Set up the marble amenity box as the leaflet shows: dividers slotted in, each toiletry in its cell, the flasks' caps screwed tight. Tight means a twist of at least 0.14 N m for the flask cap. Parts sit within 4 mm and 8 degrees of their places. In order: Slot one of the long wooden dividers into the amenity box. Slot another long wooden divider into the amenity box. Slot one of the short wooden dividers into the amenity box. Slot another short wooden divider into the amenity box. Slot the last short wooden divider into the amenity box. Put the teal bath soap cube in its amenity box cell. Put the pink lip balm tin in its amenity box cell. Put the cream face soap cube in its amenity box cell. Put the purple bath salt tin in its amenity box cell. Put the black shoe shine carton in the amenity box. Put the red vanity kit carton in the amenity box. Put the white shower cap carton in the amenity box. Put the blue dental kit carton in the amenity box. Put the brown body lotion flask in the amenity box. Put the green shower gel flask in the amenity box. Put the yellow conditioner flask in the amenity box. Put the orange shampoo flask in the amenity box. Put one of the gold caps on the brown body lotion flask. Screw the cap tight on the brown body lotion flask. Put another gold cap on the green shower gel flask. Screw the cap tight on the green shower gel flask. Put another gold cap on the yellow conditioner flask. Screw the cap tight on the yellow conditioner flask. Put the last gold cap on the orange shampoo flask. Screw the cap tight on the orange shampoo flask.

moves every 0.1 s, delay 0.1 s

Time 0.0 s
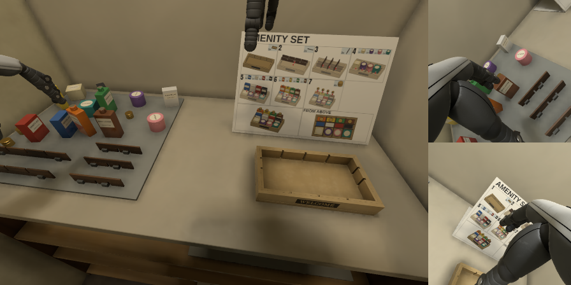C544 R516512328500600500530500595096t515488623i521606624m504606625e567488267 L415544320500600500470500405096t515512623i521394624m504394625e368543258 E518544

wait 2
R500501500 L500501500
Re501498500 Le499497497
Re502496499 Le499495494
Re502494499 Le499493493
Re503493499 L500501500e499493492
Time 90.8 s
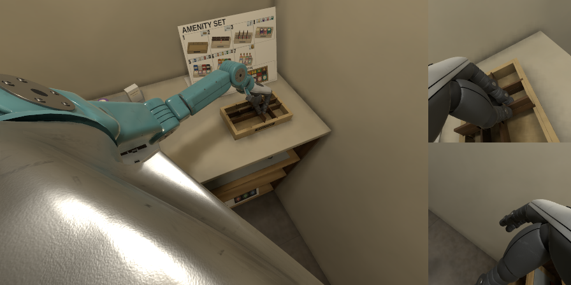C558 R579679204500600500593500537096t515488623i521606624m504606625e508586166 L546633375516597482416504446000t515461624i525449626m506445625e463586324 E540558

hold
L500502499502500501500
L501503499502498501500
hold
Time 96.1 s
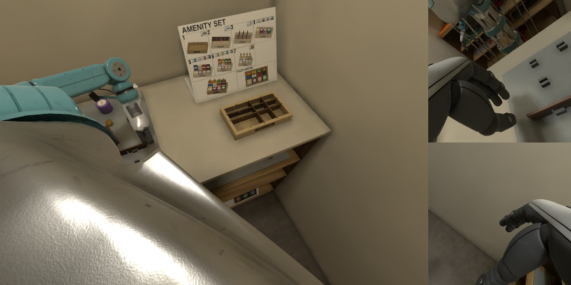C558 R579679204500600500593500537096t515488623i521606624m504606625e508586166 L435630339500600499447500585022t515472624i524435625m507434625e393559306 E540558

L450501484501514500500
L453502486500509500500
L465504489
L479506494500501501500
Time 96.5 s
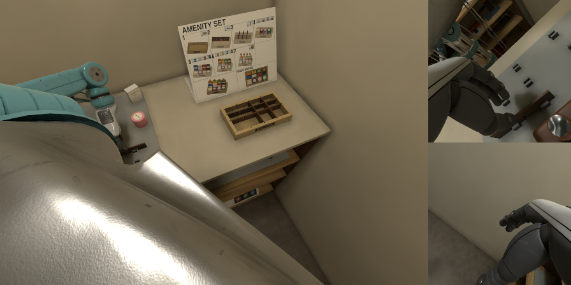C558 R579679204500600500593500537096t515488623i521606624m504606625e508586166 L417630333501600500460501592022t515472624i524435625m507434625e388557297 E540558

L491505497
L497503499
hold
hold
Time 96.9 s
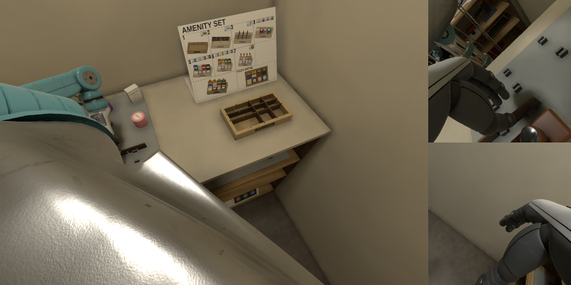C558 R579679204500600500593500537096t515488623i521606624m504606625e508586166 L414632333500600500460500592022t515472624i524435625m507434625e388557296 E540558

hold
L499504500t500494500i500505500m500505500
L499510499
L499514499t500495500i500505500m500505500
L499516499t500495500i500505500m500505500
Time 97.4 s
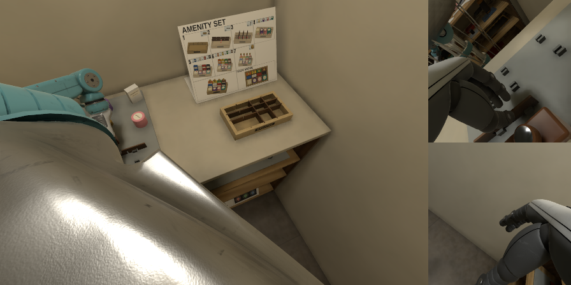C558 R579679204500600500593500537096t515488623i521606624m504606625e508586166 L414635332500600500460500592012t515467624i524439625m507439625e389558297 E540558

L500515500t500496500i500505500m500505500
L500511500t500496500i500505500m500505500
L500506500t500495500i500505500m500505500
Lt500495500i500506500m500506500
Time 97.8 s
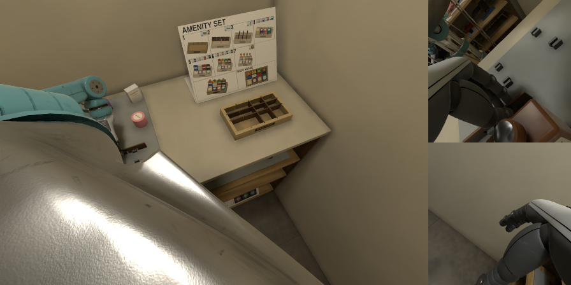C558 R579679204500600500593500537096t515488623i521606624m504606625e508586166 L414640332500600500460500592002t515462625i524445626m507445626e390560297 E540558

Lt500497499i499502499m500502499
Lt501491496i498504497m499504497
Lt502484493i498507496m499506495
Lt502483493m499507496
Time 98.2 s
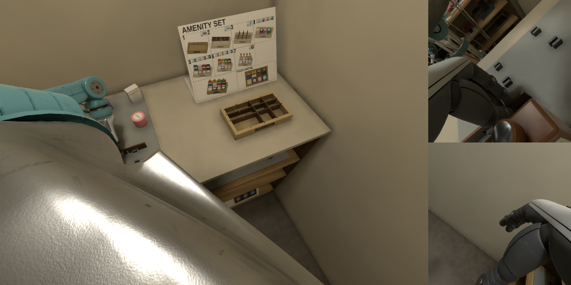C558 R579679204500600500593500537096t515488623i521606624m504606625e508586166 L414640332500600500460500592000t515460624i523446625m506446625e390560297 E540558

Li498508497
Lt502485494i498508497
Lm499508496
Lt503486495
hold
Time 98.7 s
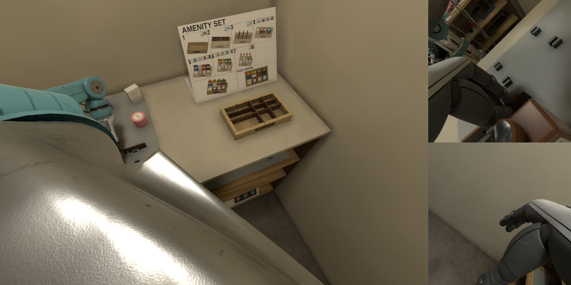C558 R579679204500600500593500537096t515488623i521606624m504606625e508586166 L414640332500600500460500592000t515460624i524446625m506446625e390560297 E540558

hold
hold
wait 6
L500493500
L501485501
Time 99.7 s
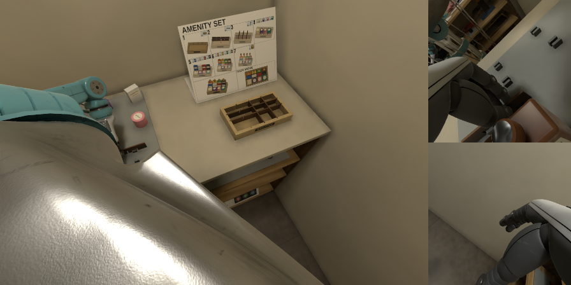C558 R579679204500600500593500537096t515488623i521606624m504606625e508586166 L414639332500600500460500592000t515460624i524446625m506446625e390560297 E540558

L509480503
L520480506
L536485510500495500500
L548492514500490500500e509503519
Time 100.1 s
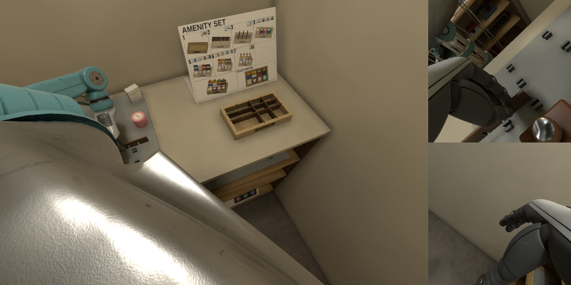C558 R579679204500600500593500537096t515488623i521606624m504606625e508586166 L422631335500600500458500591000t515460624i524446625m506446625e390559299 E540558

L550496515500485500500e510504519
L546497514500482500500
L544497512500480500500
L544497512500479499500
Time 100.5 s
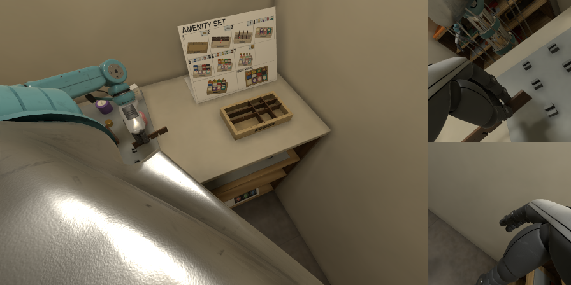C558 R579679204500600500593500537096t515488623i521606624m504606625e508586166 L442630341498600500438499578000t515460624i524446625m506446625e394561306 E540558

L544498512500479499500
L543498513500479500500
L543498513500480500500
L543498513500480500500
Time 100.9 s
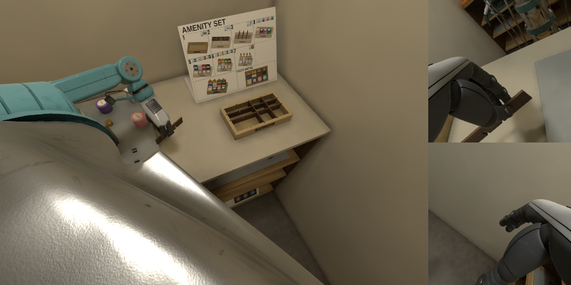C558 R579679204500600500593500537096t515488623i521606624m504606625e508586166 L459629346498600499418499557000t515460624i524446625m506446625e399565310 E540558

L543498512500480499500
L543498512501479499500
L543498512501479500500
L543498513500480500500
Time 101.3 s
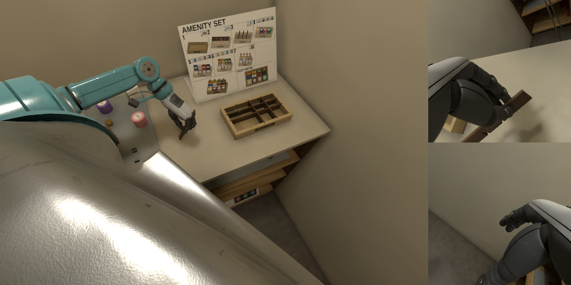C558 R579679204500600500593500537096t515488623i521606624m504606625e508586166 L477628351498600499405498530000t515460624i524446625m506446625e406571314 E540558

L543498513500480500500
L543499513500480500500
L543498512500480500500
L543498512500480499500
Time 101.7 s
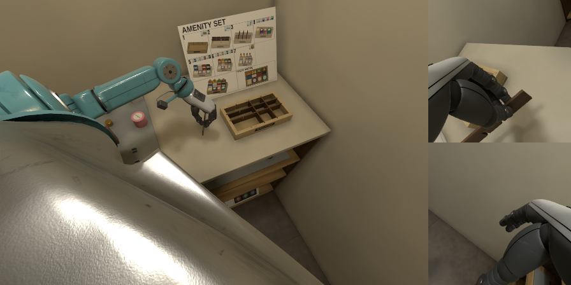C558 R579679204500600500593500537096t515488623i521606624m504606625e508586166 L495627357497600497400497502000t515460624i524446625m506446625e416578318 E540558

L542498512500480499500
L543498513500480500500
L545497513500480500500
L547497514500481500500
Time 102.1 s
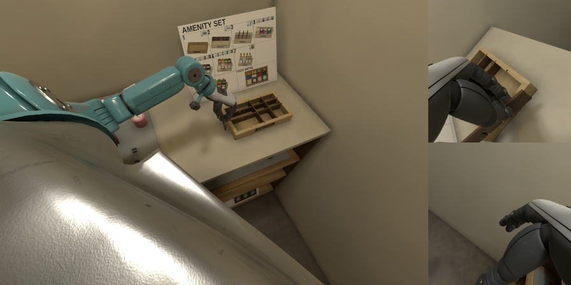C558 R579679204500600500593500537096t515488623i521606624m504606625e508586166 L513626362498600496404497474000t515460624i524446625m506446625e431585321 E540558

L547499514500486500500
L544501513500492500500
L531505509501496500500
L516508504
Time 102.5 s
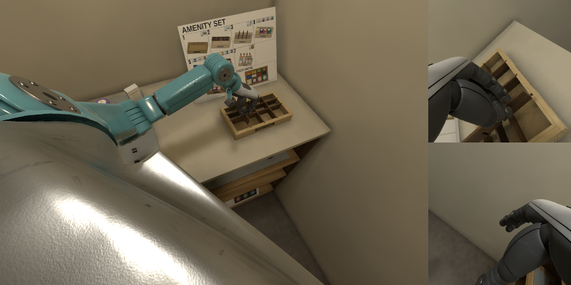C558 R579679204500600500593500537096t515488623i521606624m504606625e508586166 L531626367499600495408497460000t515460624i524446625m506446625e448587323 E540558

L505507501
hold
hold
hold
L499502501500501498500
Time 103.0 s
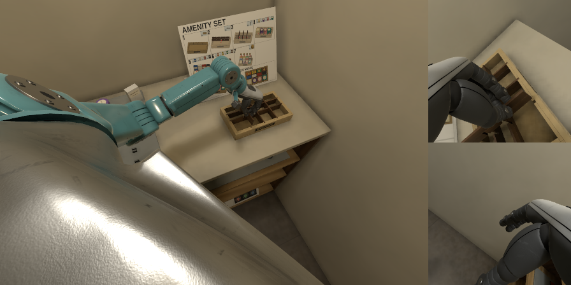C558 R579679204500600500593500537096t515488623i521606624m504606625e508586166 L532628367499600496408497460000t515460624i524446625m506446625e450587323 E540558

L499504501500501497500
L499506501500502497500
L500506500500502498500
L500504500500501498500
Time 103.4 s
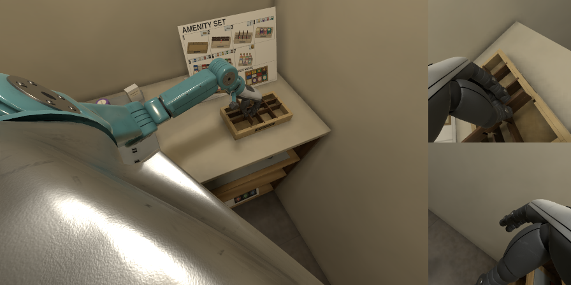C558 R579679204500600500593500537096t515488623i521606624m504606625e508586166 L532630368502600496408501462000t515460624i524446625m506446625e449588322 E540558

L500502500500500499500
hold
hold
hold
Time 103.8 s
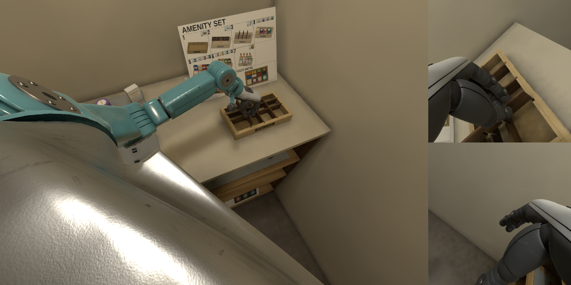C558 R579679204500600500593500537096t515488623i521606624m504606625e508586166 L532631368503600496407502462000t515460624i524446625m506446625e449588322 E540558

hold
L500500499
L500501499
L500502500
L500502500499501501500
L500502500
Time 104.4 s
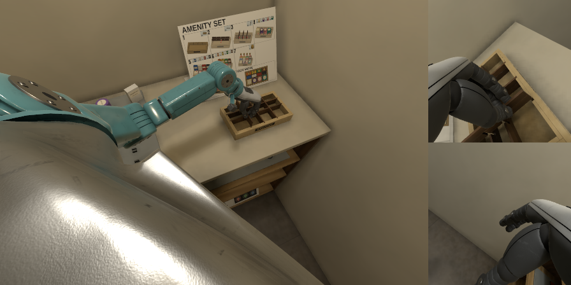C558 R579679204500600500593500537096t515488623i521606624m504606625e508586166 L532631368503600496407501463000t515460624i524446625m506446625e449588322 E540558

L501501500500502500500
L501501501
L500502501501501500500
L499503501
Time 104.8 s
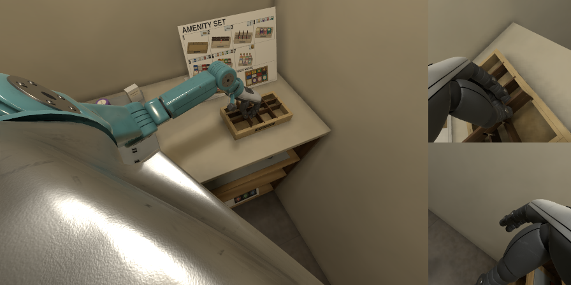C558 R579679204500600500593500537096t515488623i521606624m504606625e508586166 L532632368503600496407501464000t515460624i524446625m506446625e449588322 E540558

L499503500501499501500
L500502501501497500500
L501501500500497500500
L501500501500498500500
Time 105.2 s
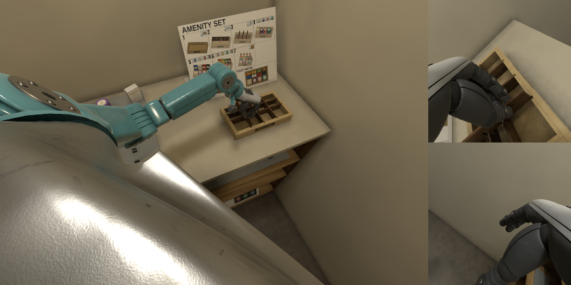C558 R579679204500600500593500537096t515488623i521606624m504606625e508586166 L532633368502600497408501462000t515460624i524446625m506446625e449589322 E540558

hold
L500501500501501500500
L499501499500502500500
L498500499500503500500
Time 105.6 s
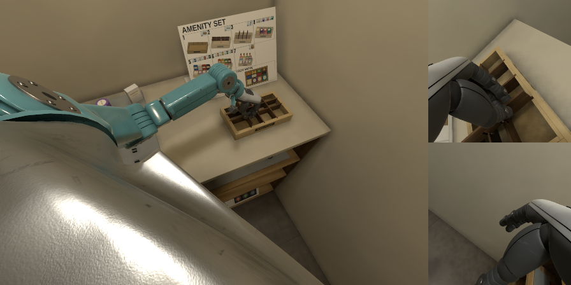C558 R579679204500600500593500537096t515488623i521606624m504606625e508586166 L532633368502600497407501463000t515460624i524446625m506446625e449589322 E540558

L499501499
L501503499501500501500
L501503499502498501500
hold
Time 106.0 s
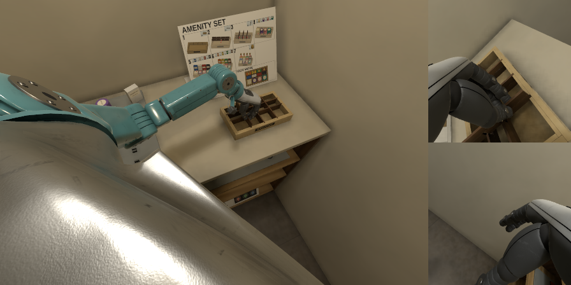C558 R579679204500600500593500537096t515488623i521606624m504606625e508586166 L532634368501600499407501463000t515460624i524446625m506446625e449589321 E540558

hold
hold
L500501500
L500503499501501499500
L500504499
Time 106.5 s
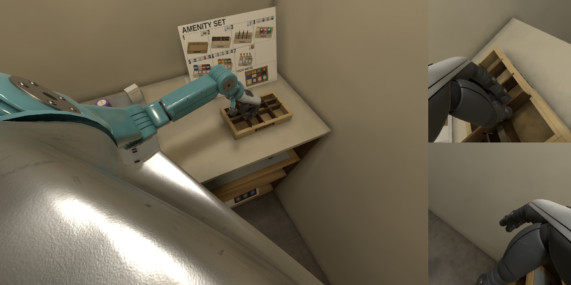C558 R579679204500600500593500537096t515488623i521606624m504606625e508586166 L532634368502600499407501463000t515460624i524446625m506446625e449589321 E540558

L499505499501500499500
L500505500
L500505500
L500505500
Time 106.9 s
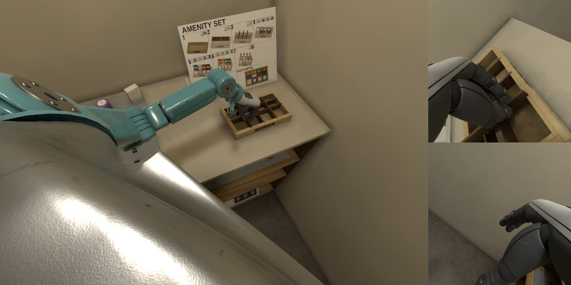C558 R579679204500600500593500537096t515488623i521606624m504606625e508586166 L532636368503600501407503463000t515460624i524446625m506446625e448590320 E540558

L500506500
L500506500
L500505500
L500505500
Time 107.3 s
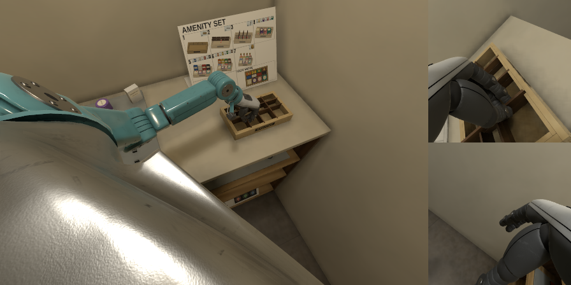C558 R579679204500600500593500537096t515488623i521606624m504606625e508586166 L532638368503600501407503463000t515460624i524446625m506446625e449590320 E540558

L500505500
hold
L500501500
hold
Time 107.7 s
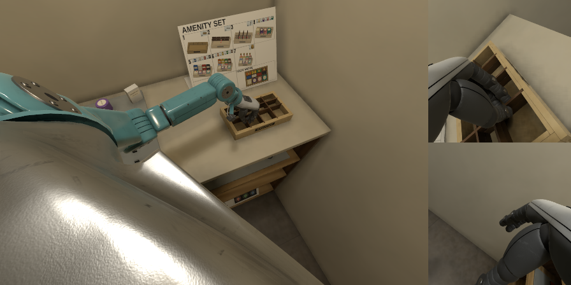C558 R579679204500600500593500537096t515488623i521606624m504606625e508586166 L532640368503600501407503463000t515460624i524446625m506446625e449590319 E540558

hold
Lt501493497i499504498m500504498
L500500500t500501500i500501500m500501500
L500499500i500499500m500499500
L500498500t500501500i500498500m500498500
L500493500t500501500i500498500m500498500
L499485500t500502500i500497500m500497500
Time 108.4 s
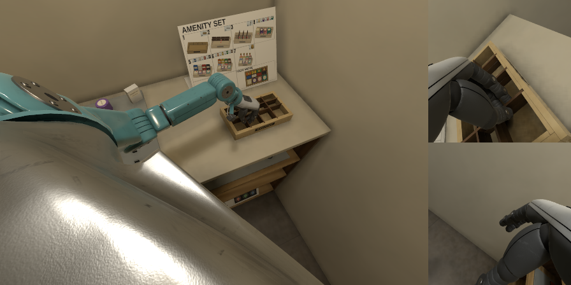C558 R579679204500600500593500537096t515488623i521606624m504606625e508586166 L532639368503600501407503463003t515462624i524444625m506444625e449590320 E540558

L492476500t500508500i500492500m500492500
L482470499t500514500i500486500m500486500
L467473498500499500500t500518500i500483500m500483500
L454479497499496500500t500519500i500482500m500482500
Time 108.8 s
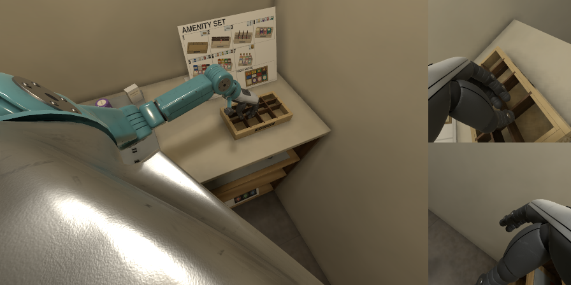C558 R579679204500600500593500537096t515488623i521606624m504606625e508586166 L527629367503600501407503463025t515473624i524433625m506433625e440588321 E540558

L447486496499492500500t500519500i500483500m500482500e453493487
L446492496500488501500i500487500m500487500
L447495496500484501500
L449496496499482501500t500503500
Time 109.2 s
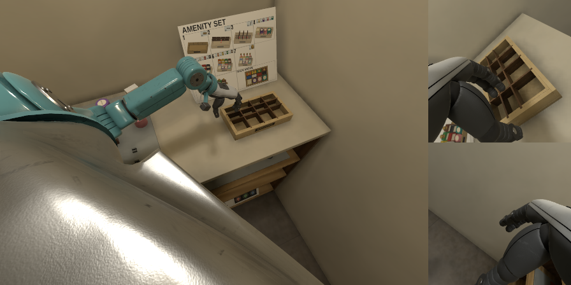C558 R579679204500600500593500537096t515488623i521606624m504606625e508586166 L505624366502600501413503451065t515493624i524413626m506413625e421585314 E540558

L450496496499481500500
L451496497500481501500
L451496497500480501500e474496469
L451496497499480501500e479499467
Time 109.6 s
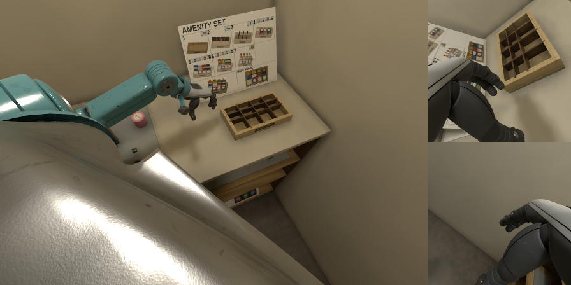C558 R579679204500600500593500537096t515488623i521606624m504606625e508586166 L485622364502600502430503429069t515495624i524411625m506412625e407581302 E540558

L451497496499481501500
L451497496500481501500
L451497496500480501500
L451496497500480501500
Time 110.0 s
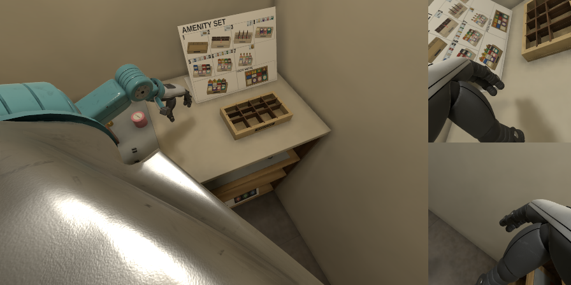C558 R579679204500600500593500537096t515488623i521606624m504606625e508586166 L464620362501600502452502412069t515495624i524411625m506412625e400581287 E540558

L451496497499481501500
L451497497499481501500
L451497496500481501500
L451496496500480501500
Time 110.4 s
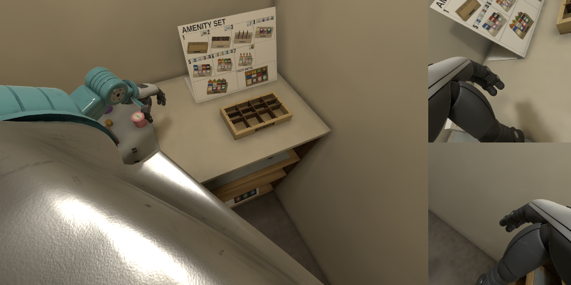C558 R579679204500600500593500537096t515488623i521606624m504606625e508586166 L444618361501600501478501402069t515495624i524411625m506412625e398580275 E540558

L451496496499480501500
L451496497499481500500
L451496497500481500500
L451496497500481501500
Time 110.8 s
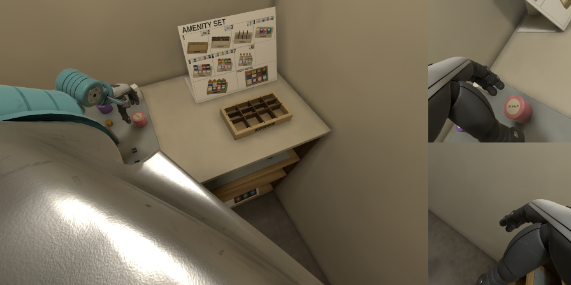C558 R579679204500600500593500537096t515488623i521606624m504606625e508586166 L423616359501600500506500400069t515495624i524411625m506412625e398579267 E540558

L451496496500480501500
L451496496500480501500
L452496496500481501500
L451496497499481501500
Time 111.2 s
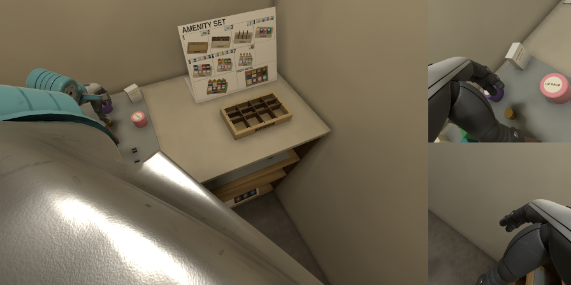C558 R579679204500600500593500537096t515488623i521606624m504606625e508586166 L402614357500600501534501406069t515495624i524411625m506412625e399579263 E540558

L450496497499481500500
L449496497500481500500e495495503
L447496496500484501500
L446496496500487501500
